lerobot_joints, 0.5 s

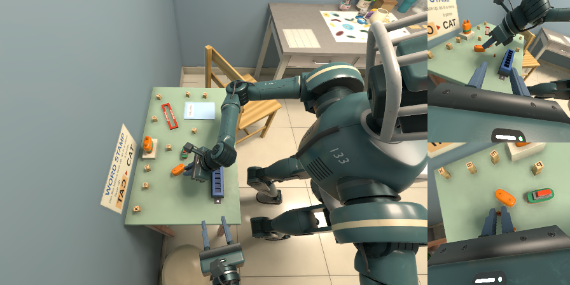R joints 71 12 -80 98 -146 95 82, 521 13 59, 61 -4 -79, -5 -100 1, 12. L joints 14 73 -22 113 -41 49 -74, 414 201 128, 24 -93 -28, -97 -26 1, 49. Torso joints 310. Base. Camera 429 281 744, 0 -50 -86, -100 -4 3
{"right_j1.pos": 70.6, "right_j2.pos": 11.8, "right_j3.pos": -79.6, "right_j4.pos": 98.2, "right_j5.pos": -145.6, "right_j6.pos": 94.7, "right_j7.pos": 81.7, "right_grip.pos": 10, "left_j1.pos": 14.0, "left_j2.pos": 72.5, "left_j3.pos": -22.1, "left_j4.pos": 113.4, "left_j5.pos": -40.5, "left_j6.pos": 48.7, "left_j7.pos": -74.5, "left_grip.pos": 44, "t1.pos": 310.1, "forward.pos": 0.0, "left.pos": 0.0, "turn_left.pos": 0.0}

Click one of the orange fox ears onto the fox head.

{"right_j1.pos": 73.6, "right_j2.pos": 11.5, "right_j3.pos": -82.6, "right_j4.pos": 96.5, "right_j5.pos": -143.1, "right_j6.pos": 95.4, "right_j7.pos": 87.4, "right_grip.pos": 0, "left_j1.pos": 13.9, "left_j2.pos": 72.5, "left_j3.pos": -22.1, "left_j4.pos": 113.4, "left_j5.pos": -40.5, "left_j6.pos": 48.7, "left_j7.pos": -74.5, "left_grip.pos": 44, "t1.pos": 310.4, "forward.pos": 0.0, "left.pos": 0.0, "turn_left.pos": 0.0}
